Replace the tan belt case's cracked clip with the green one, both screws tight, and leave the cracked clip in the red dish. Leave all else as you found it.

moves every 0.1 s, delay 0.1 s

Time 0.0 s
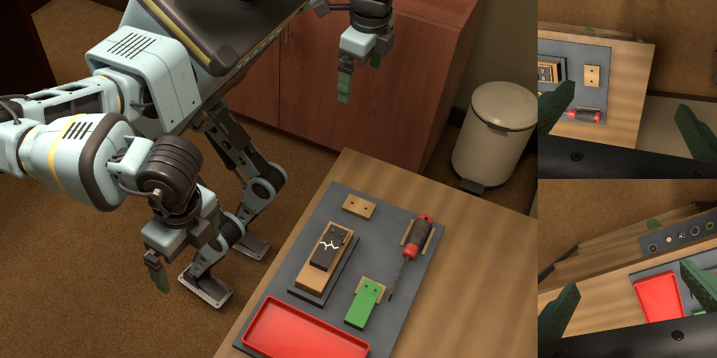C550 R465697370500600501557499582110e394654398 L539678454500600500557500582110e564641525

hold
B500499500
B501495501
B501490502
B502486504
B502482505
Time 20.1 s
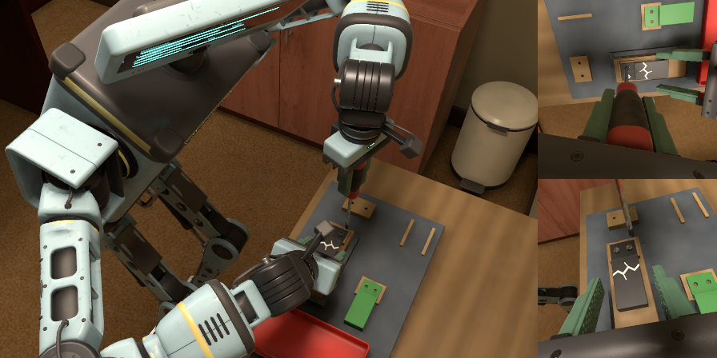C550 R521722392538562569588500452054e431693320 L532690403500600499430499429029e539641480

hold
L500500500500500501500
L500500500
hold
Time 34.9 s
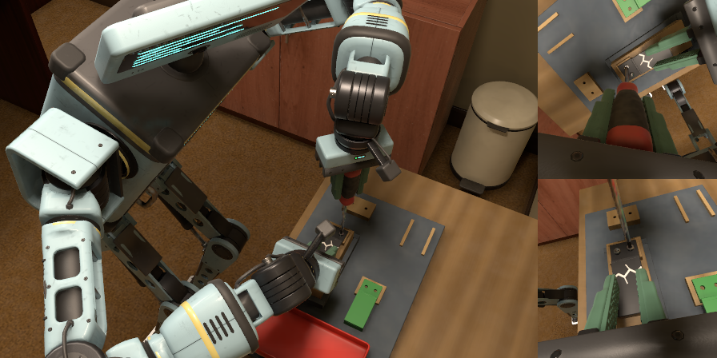C550 R522725395538561569588500452020e432695320 L530695403500600500407500462029e542647478

L500503499500440500500
L501503499500439500500
L501503499500440500500e489485500
L501503499501440500500
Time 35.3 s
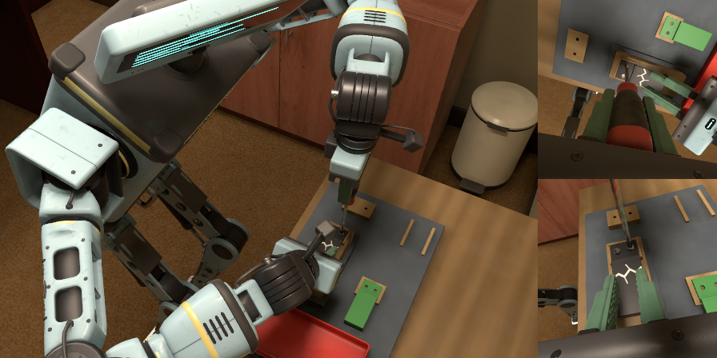C550 R522725395538561569588500452020e432695320 L531695403500600500461500408029e538641479

L501503499501439500500
L501503500501440500500
L501503500501444500500
L500498500501464500500
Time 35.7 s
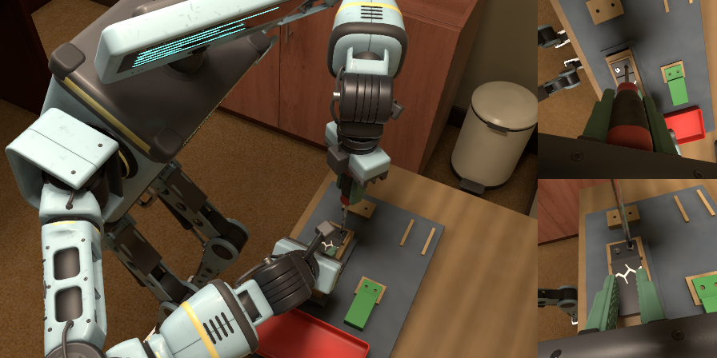C550 R522725395538561569588500452020e432695320 L531694402500600500558500418029e533635479

L500494500501490500500e499499500
L500493500500514500500e508508501
L500497500500532500500
L500500500500546500500
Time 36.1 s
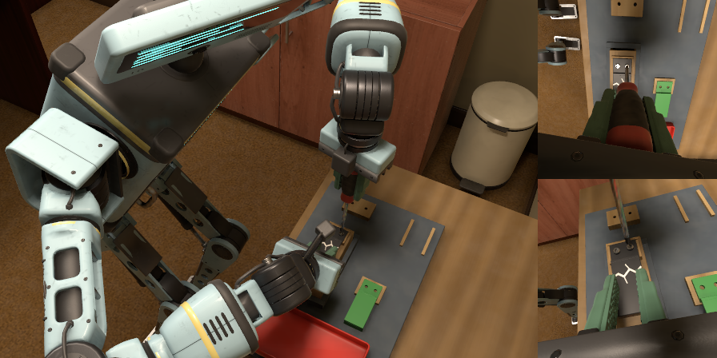C550 R522725395538561569588500452020e432695320 L531693402500600500573500432029e533634479

L499500499500555500500
L499500499499559500500
L500500500499559500500
L500500501500559500500e508512499
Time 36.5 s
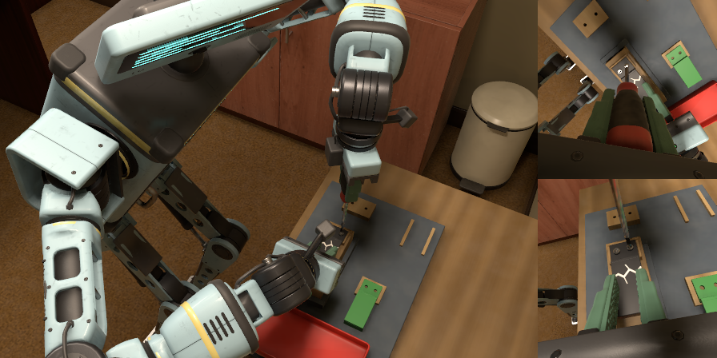C550 R522725395538561569588500452020e433695320 L531692402500600500505500400029e538640479

L499500500500559500500
L499499500500560500500
L500500501500560500500
L500500501500559500500e506511499
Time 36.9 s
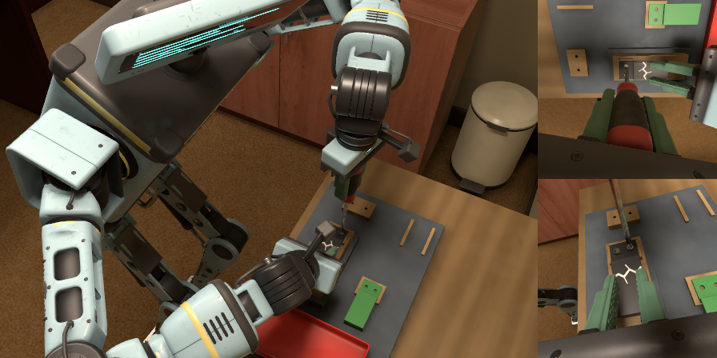C550 R522725395538561569588500452020e433695320 L530692402500600500425500434029e541646478

L500500501500559501500
L500499501500560501500
L501500500500560500500
L501500500499559500500e504509498
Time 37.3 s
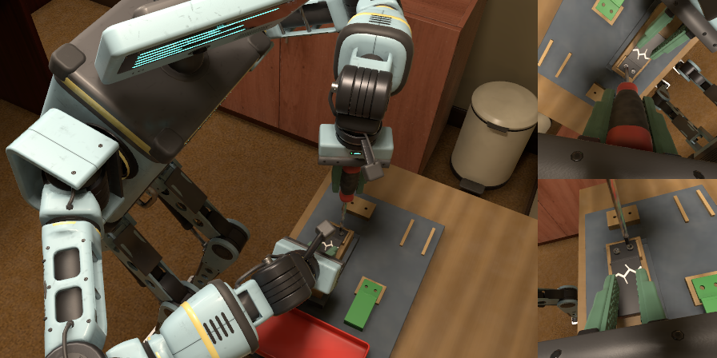C550 R522725395538561569588500452020e432695320 L530692403499600500402499518029e544652477

L501500500500559500500
L501500500500559500500
L501500500500559500500
L501500500500560500500
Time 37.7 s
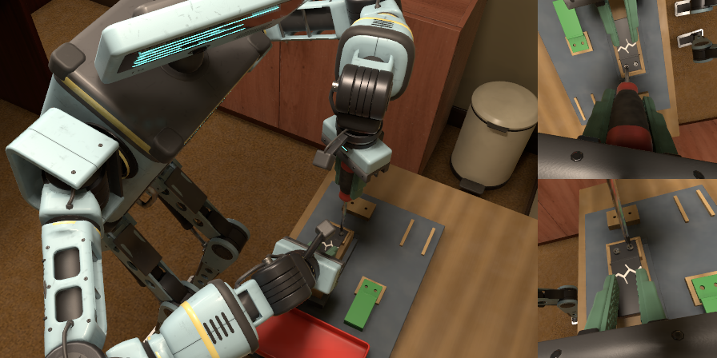C550 R522725395538561569588500452020e432695320 L531692403500600500452500588029e546656476

L501500500500560500500e501505498
L501500499500559500500
L501499499500555500500
L501500499500535500500
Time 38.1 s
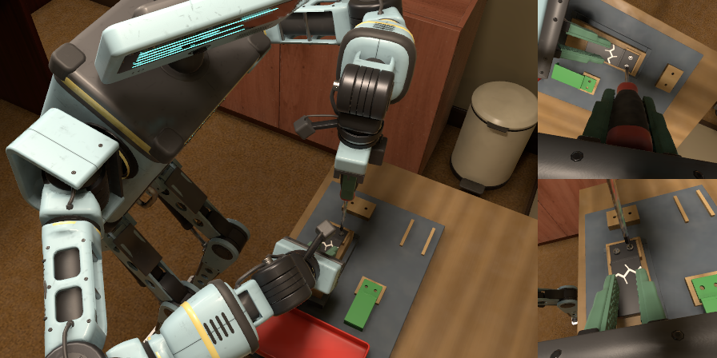C550 R522725395538561569588500452020e433695320 L531692403500600500538500592029e546659475

L501500500500513500500
L500500500
hold
L500501500
L500506500e501499503
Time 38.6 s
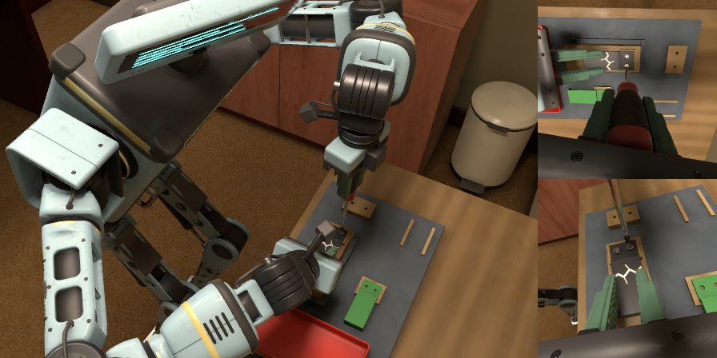C550 R522725395538561569588500452020e433695320 L531692403500600500565500576029e547661475

L500511500500497500500e501498502
L500508500500484500500
L500504500500468500500
L500503500500454501500
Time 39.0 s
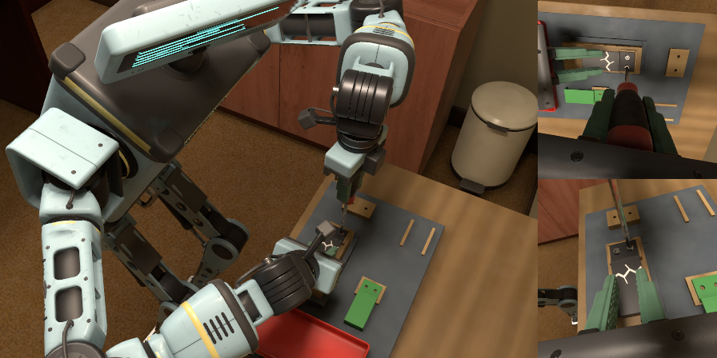C550 R522725395538561569588500452020e432695320 L531695403500600500557500582029e547660476

L499503500500444501500
L499503500500440501500
L499503500500440501500e498491503
L499503499500440501500
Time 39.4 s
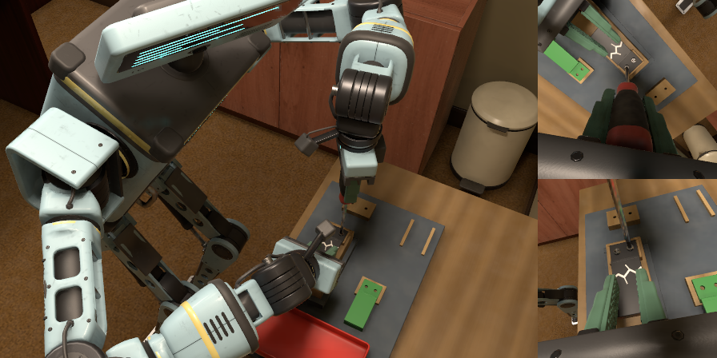C550 R522725395538561569588500452020e432695320 L531695403500600500483500599029e546657477

L499503499501440501500
L499503499501440501500e495488502
L499503499500440500500
L499503499500440500500
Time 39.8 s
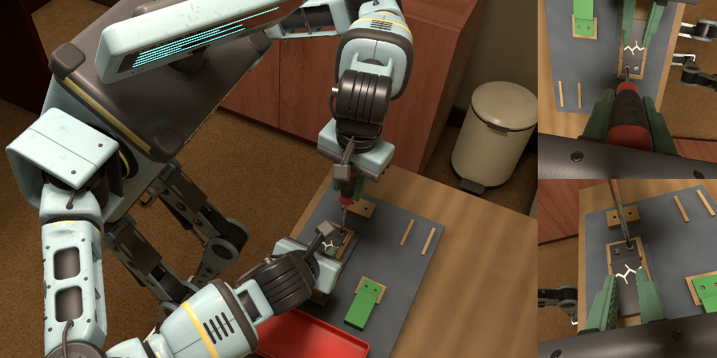C550 R522725395538561569588500452020e433695320 L531695403500600500412500548029e545652478

L499503498500440500500
L500503498500440501500
L500503498500440501500e493487502
L500503498500440500500
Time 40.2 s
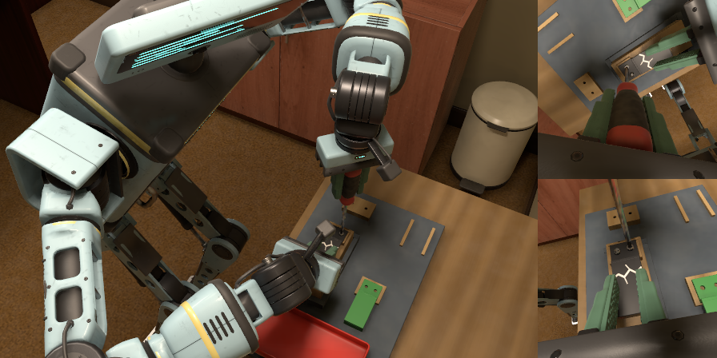C550 R522725395538561569588500452020e433695320 L531694403500600500408500462029e542647478

L500503498500440500500
L500503499500440500500
L501503499500440500500
L501503499501440500500e488485500
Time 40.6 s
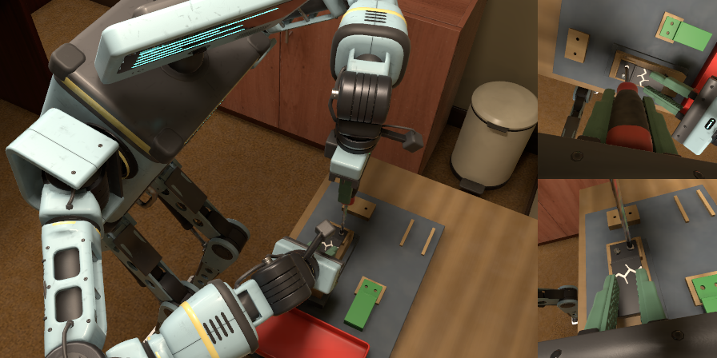C550 R522725395538561569588500452020e433695320 L531694403500600500472500404029e539641479

L501503499501439500500
L501503500501440500500
L501502500501444500500
L500498500501465500500
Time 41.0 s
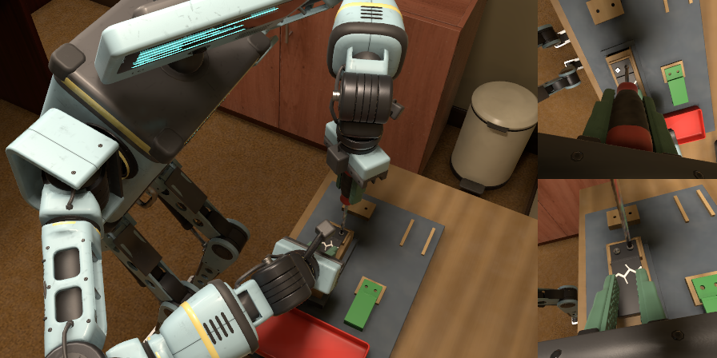C550 R522725395538561569588500452020e432695320 L531694402500600500548500412029e534635479

L500494500500489500500e500499500
L500493500500514500500e508508500
L500497500500532500500
L500500499500546500500
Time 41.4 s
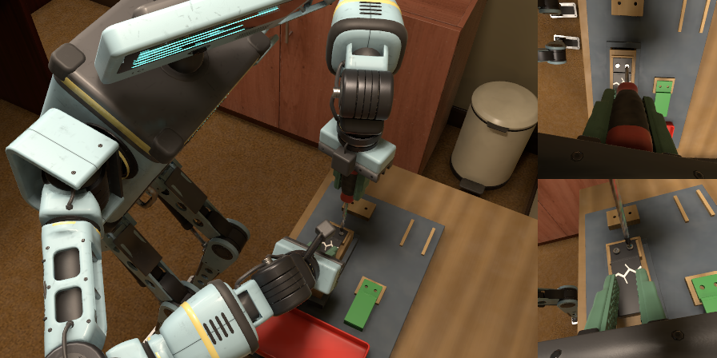C550 R522725395538561569588500452020e432695320 L531692402500600500573500432029e533635479

L499500499500555500500
L499500500500558500500
L499500500499559500500
L500499500499559500500
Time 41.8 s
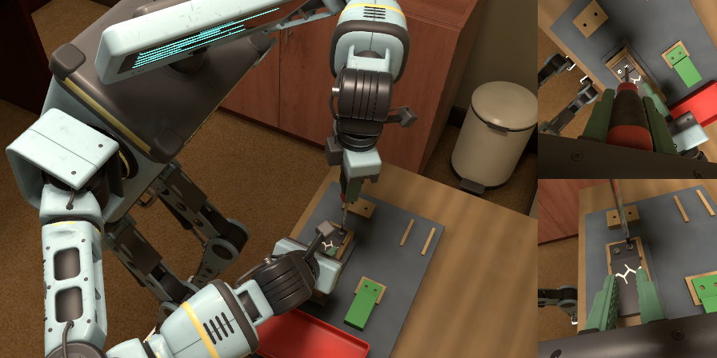C550 R522725395538561569588500452020e432695320 L531692402500600500505500400029e538641479

L500500501500559500500e507511498
L499500501500560500500
L499500500500560500500
L500500501500560500500
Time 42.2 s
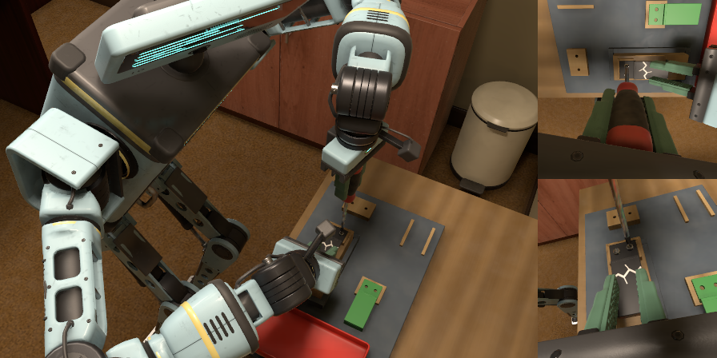C550 R522725395538561569588500452020e432695320 L530692403500600500425500434029e542646478

L501500501500559501500
L501500500500559501500e504510498
L501500500500559500500
L500500500499559500500
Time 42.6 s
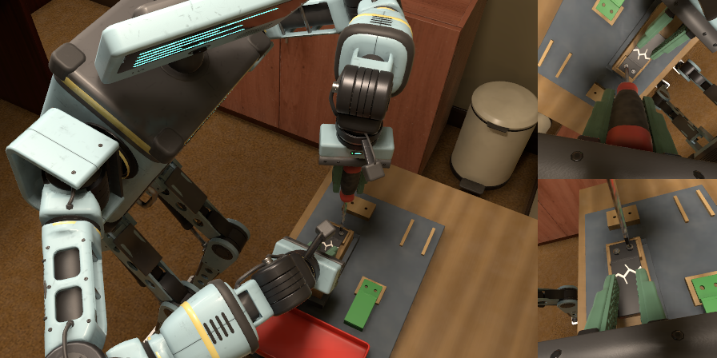C550 R522725395538561569588500452020e433695320 L531692403499600500402499517029e544652477

L500500500499559500500
L501500501500560500500
L501499500500560500500e502508497
L501500499500560500500
